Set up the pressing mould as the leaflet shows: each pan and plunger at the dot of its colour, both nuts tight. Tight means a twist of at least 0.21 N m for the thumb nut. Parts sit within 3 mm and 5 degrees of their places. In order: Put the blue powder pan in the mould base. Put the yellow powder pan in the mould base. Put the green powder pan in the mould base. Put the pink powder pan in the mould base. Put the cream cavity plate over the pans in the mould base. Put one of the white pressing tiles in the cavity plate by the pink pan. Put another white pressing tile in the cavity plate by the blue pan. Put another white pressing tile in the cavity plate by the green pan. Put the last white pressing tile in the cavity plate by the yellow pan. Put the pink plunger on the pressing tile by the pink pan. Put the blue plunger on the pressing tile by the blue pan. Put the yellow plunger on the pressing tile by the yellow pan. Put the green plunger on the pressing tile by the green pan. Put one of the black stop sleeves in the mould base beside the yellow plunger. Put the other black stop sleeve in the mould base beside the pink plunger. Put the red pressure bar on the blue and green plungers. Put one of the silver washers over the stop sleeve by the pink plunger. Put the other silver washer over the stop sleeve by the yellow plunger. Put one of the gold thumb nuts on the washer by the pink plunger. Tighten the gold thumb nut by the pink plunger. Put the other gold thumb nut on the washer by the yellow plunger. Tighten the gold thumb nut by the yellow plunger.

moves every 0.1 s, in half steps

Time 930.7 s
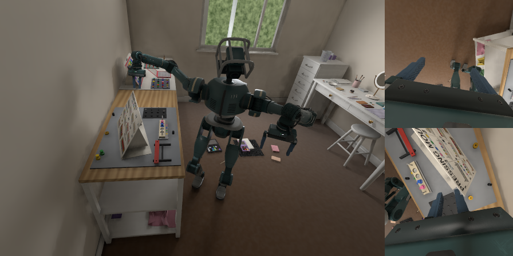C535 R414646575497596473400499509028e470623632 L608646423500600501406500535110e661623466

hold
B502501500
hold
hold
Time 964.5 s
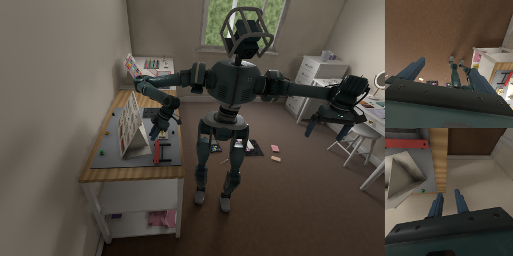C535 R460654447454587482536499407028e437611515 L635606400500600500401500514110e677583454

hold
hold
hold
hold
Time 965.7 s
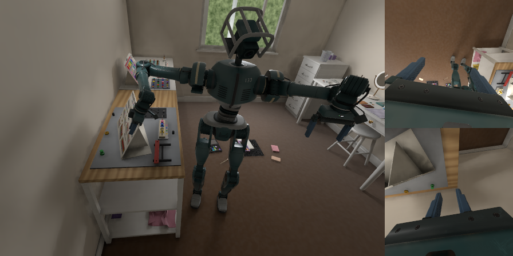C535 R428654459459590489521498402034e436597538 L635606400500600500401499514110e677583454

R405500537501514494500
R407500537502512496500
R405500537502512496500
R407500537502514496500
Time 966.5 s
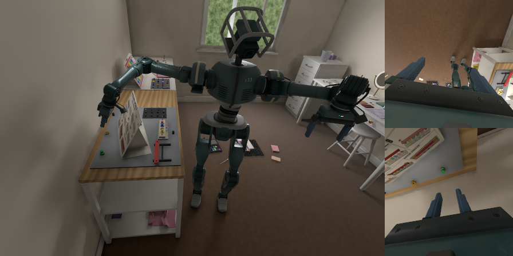C535 R387658475465594498501499400034e438593544 L635606400500600500401500514110e677583454

R436566524502510498500
R452584519
R465594513500504500500
R477598508500504500500
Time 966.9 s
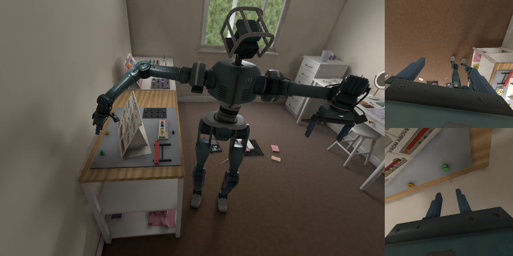C535 R377677479466594501496499400034e436598537 L635606400500600500401500514110e677583454

R484600506500504500500
R490600503
R494598503
R496592502
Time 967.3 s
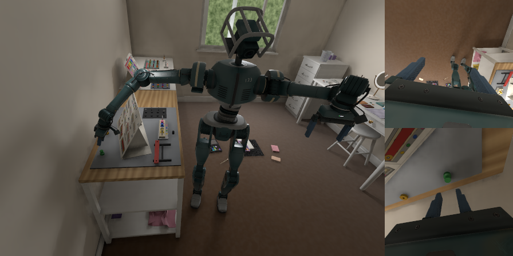C535 R374696480466594501494500400034e436607529 L635606400500600500401500514110e677583454

R500568500500500500500
R502544500
R500522500
hold
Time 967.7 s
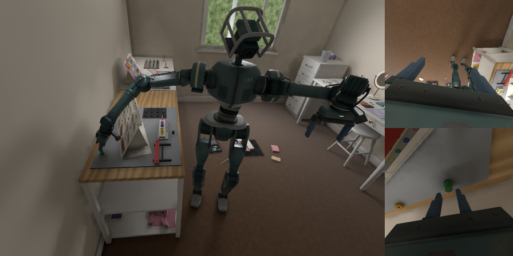C535 R374707480466594501494500400034e437614524 L635606400500600500401500514110e677583454

R500500500
hold
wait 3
R496512500
R492522501
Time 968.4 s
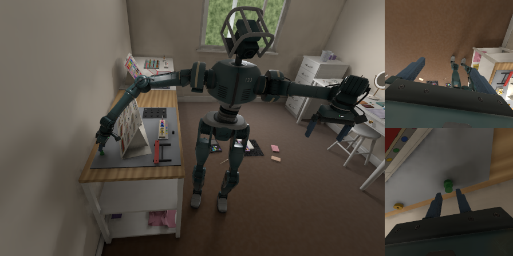C535 R374708480466594501494499400034e437614523 L635606400500600500401500514110e677583454

R492526501
R494522501
R494520501
R492518501
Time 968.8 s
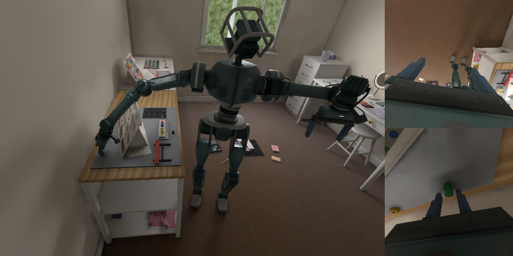C535 R372714480466594501494499400034e438619520 L635606400500600500401500514110e677583454

hold
hold
R500500500
R500500500500500500483
hold
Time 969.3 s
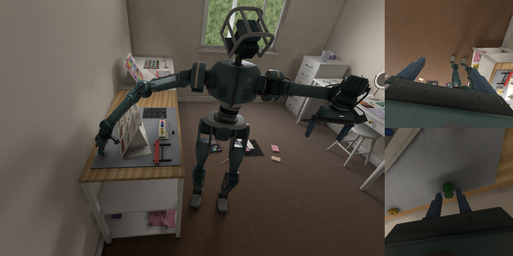C535 R372715480466594501494499400031e439621519 L635606400500600500401500514110e677583454

hold
hold
R500500500500500500494
hold
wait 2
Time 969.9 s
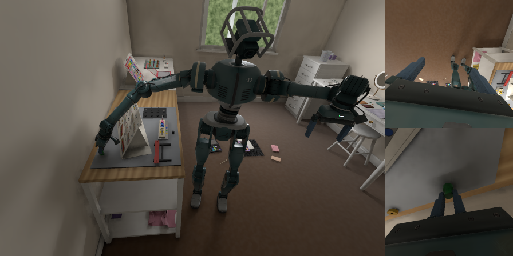C535 R372715480466594501494499400020e439621519 L635606400500600500401500514110e677583454

R504486500
R508466499
R516440500
R528422497
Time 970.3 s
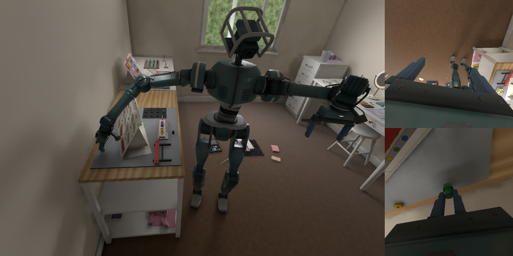C535 R375705480466594501494500400020e437614524 L635606400500600500401500514110e677583454

R534412495
R537414484500504500500
R542448454500510498500
R547484423500516496500
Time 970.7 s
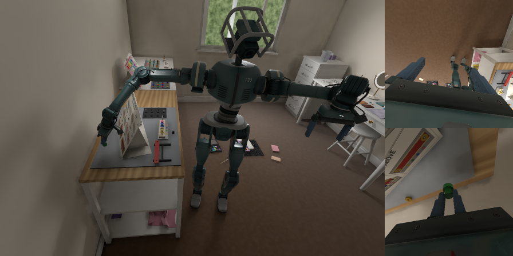C535 R383691473467594503489499401020e436604531 L635606400500600500401500514110e677583454

R553500408500520496500
R558500410498522496500
R569500423498522498500
R582500438500520498500
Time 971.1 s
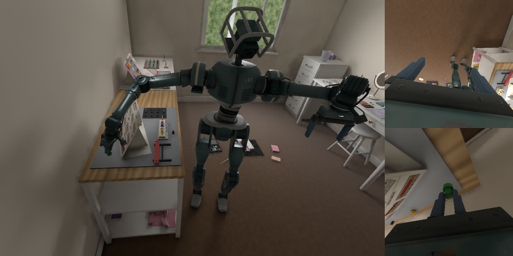C535 R398691455470595507473499404020e437612519 L635606400500600500401500514110e677583454

R593500459500518498500
R601500480500518498500
R603500504500520498500
R603502522500522496500e495486515
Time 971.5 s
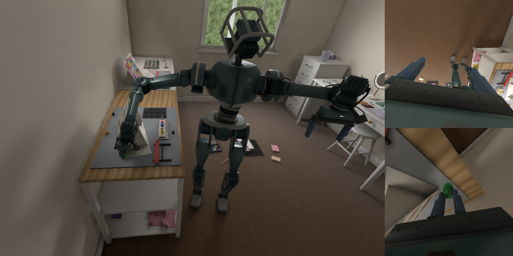C535 R420690452472595511459499409020e437614517 L635606400500600500401500514110e677583454

R602502532500522496500
R602500538500522498500
R601502543502524498500
R597502547502524498500
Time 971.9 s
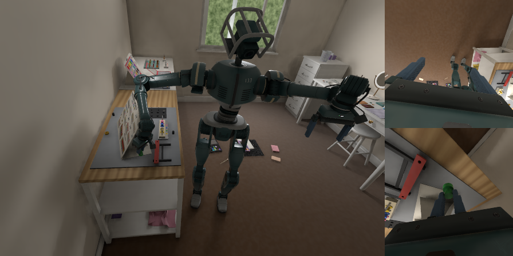C535 R442690460476596515444499417020e437612520 L635606400500600500401500514110e677583454

R592500555502522498500
R583500568502520498500
R564502584502520498500
R545502596502520498500
